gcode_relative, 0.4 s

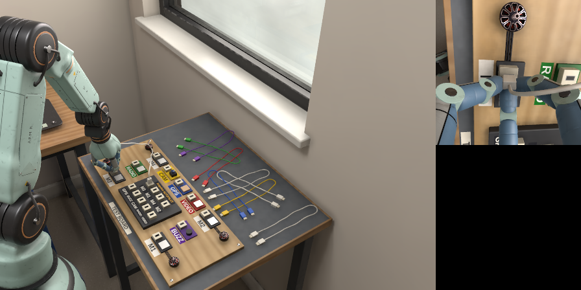R 350 135 50, 18 8 -98, 69 -72 7, 3, tips 0 -13 146, 11 8 146, -1 0 141. Base. Camera -279 -744 934, 64 46 -61, 58 -81 0

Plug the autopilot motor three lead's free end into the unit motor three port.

G91 G1 X2.2 Y-0.9 Z-3.0 A3.1 B7.4 C2.0 S0.0
